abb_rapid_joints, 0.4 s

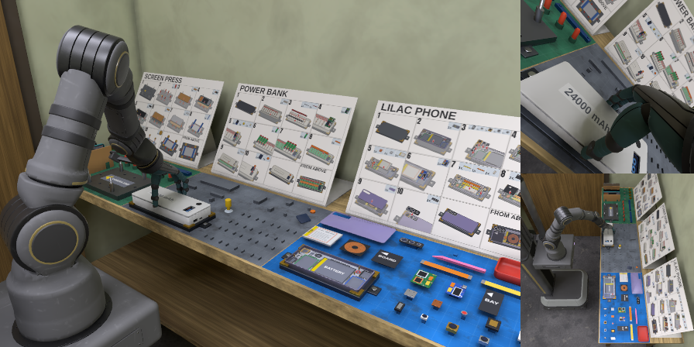R joints 12 23 49 121 -79 36 96, 455 193 42, 0 -1 -100, 100 -2 0, 73, tips 13 -3 105, 18 82 105, 4 83 105. Torso joints 489. Base. Camera -184 -594 494, 74 57 -37, 60 -80 -2
MoveAbsJ [12.5,22.9,49.2,120.8,-79.4,35.6,95.9], vmax, fine, tool0;
g_MoveTo 72.9;
Set_thumb [13.0,-3.4,104.5];
Set_index [17.7,81.6,105.3];
Set_middle [3.6,82.5,105.2];
Set_torso [488.6];
Set_base [0.0,0.0,0.0];

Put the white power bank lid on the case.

g_MoveTo 75.3;
Set_thumb [12.9,-4.9,104.4];
Set_index [17.7,83.1,105.4];
Set_middle [3.6,84.3,105.3];
Set_base [0.0,0.1,0.0];
